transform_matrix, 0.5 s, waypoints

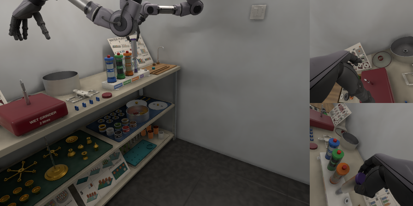R 310 -329 1098, 0 -1 -100, 98 22 0, 32, tips 15 24 124, 23 70 125, 5 71 125, -12 42 56, -28 40 52. L 553 285 1184, 0 0 -100, -100 0 0, 96, tips 15 12 123, 26 -105 124, 5 -106 125, -16 -106 122, -40 -102 103. Base. Camera -79 1014 1252, 17 -89 -42, -98 -17 -3
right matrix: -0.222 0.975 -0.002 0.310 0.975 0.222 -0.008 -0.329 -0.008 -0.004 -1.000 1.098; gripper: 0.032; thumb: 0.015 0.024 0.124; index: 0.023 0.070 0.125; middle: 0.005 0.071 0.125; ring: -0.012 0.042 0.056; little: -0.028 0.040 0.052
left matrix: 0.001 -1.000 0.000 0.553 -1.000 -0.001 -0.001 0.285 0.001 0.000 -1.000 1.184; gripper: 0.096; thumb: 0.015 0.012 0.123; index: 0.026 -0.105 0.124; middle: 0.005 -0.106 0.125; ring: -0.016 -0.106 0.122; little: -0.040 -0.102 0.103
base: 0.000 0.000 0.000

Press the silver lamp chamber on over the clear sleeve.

right matrix: -0.222 0.975 -0.001 0.311 0.975 0.222 -0.008 -0.329 -0.008 -0.003 -1.000 1.089; gripper: 0.017; thumb: 0.017 0.048 0.117; index: 0.022 0.058 0.122; middle: 0.005 0.058 0.121; ring: -0.011 0.041 0.057; little: -0.027 0.039 0.052
